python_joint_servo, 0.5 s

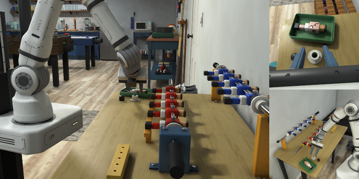R joints -16 15 132 63 54 43, 383 256 58, -17 69 -70, 97 25 1, 41. Torso joints 403. Camera 816 -848 331, -36 91 -23, 93 37 0
arm.servo_j([-0.272, 0.255, 2.296, 1.093, 0.936, 0.746])
arm.gripper.move(0.041)
torso.move(0.403)

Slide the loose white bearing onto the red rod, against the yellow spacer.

arm.servo_j([-0.273, 0.301, 2.310, 1.131, 0.908, 0.681])
